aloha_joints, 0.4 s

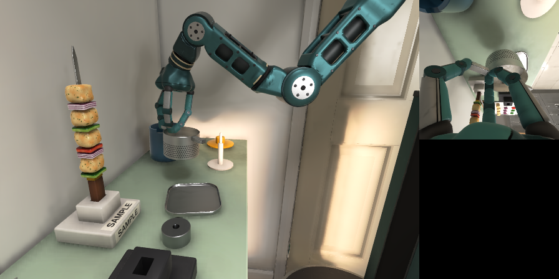R joints -13 32 95 -20 -92 -137, 587 98 149, 8 17 -98, -83 55 3, 21, tips 0 -44 152, 5 3 154, -5 3 154. Torso joints 710. Camera 381 635 294, 18 -93 -30, -98 -19 0
[-0.222, 0.552, 1.649, -0.356, -1.598, -2.384, 0.14, 0.000, -0.044, 0.152, 0.005, 0.003, 0.154, -0.005, 0.003, 0.154, 0.710]

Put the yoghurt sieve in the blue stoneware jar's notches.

[-0.126, 0.669, 1.584, -0.452, -1.726, -2.253, 0.27, 0.000, -0.016, 0.143, -0.030, -0.018, 0.120, 0.030, -0.018, 0.121, 0.710]
